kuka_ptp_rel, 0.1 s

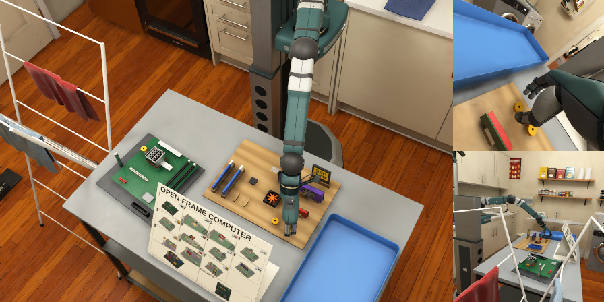R joints 68 70 57 16 0, 358 -688 57, 0 0 -100, 38 -93 0, 42, tips 15 18 124, 24 75 125, 6 75 125. Torso joints 750. Base. Camera 677 -1333 1547, -37 43 -82, 83 54 -9

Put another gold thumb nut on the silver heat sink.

PTP_REL {A1 0.05, A2 0.85, A3 -0.65, A4 -0.20, A5 -0.04}
GRIP(42.0)
